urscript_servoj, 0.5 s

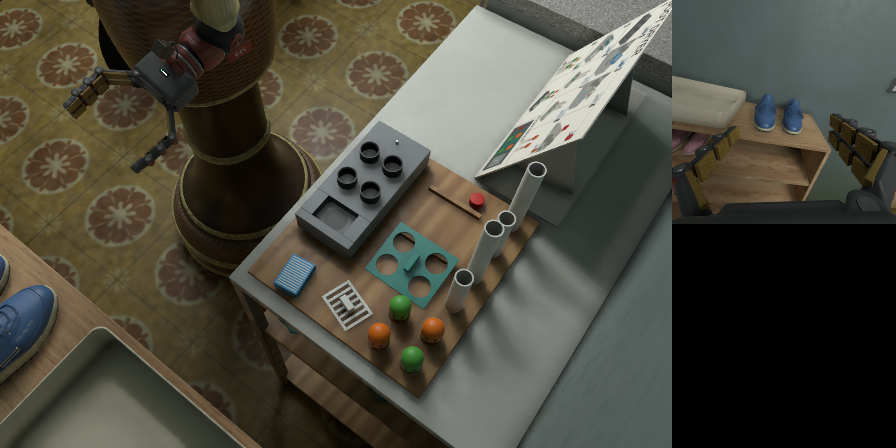R joints 16 21 52 114 -115 86 -9, 352 -354 289, 14 -98 -13, -95 -17 27, 132. Torso joints 417. Camera 1053 -411 1067, -38 28 -88, 64 76 -3
servoj([0.2782, 0.3709, 0.9073, 1.9981, -1.9988, 1.4970, -0.1515])
rq_move(0)
set_torso([0.417])

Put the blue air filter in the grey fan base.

servoj([0.1513, 0.4120, 0.8165, 1.8144, -1.5899, 1.3132, -0.0635])
rq_move(62)
